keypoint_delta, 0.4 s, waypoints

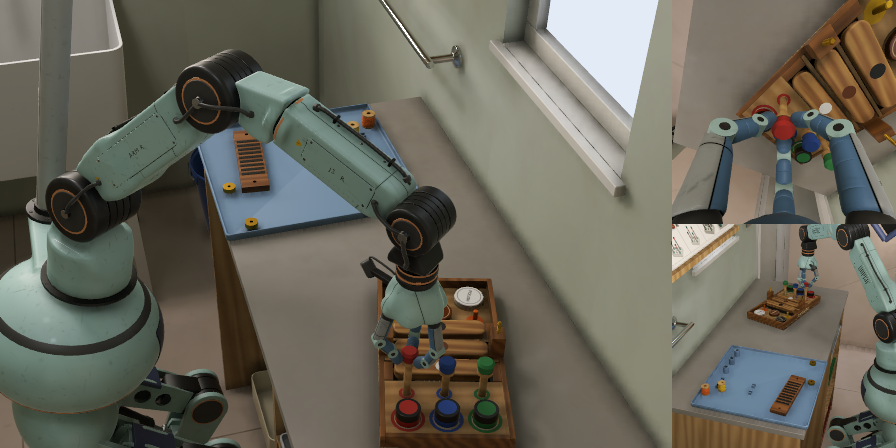R 111 1071 1064, -1 100 0, 96 1 27, 19, tips 0 -18 145, 15 9 146, -15 8 146. Base. Camera 1189, 0 61 79, 100 0 0

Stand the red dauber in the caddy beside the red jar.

R500510499514501504486500496t500508496i493495497m508494496 B500500500
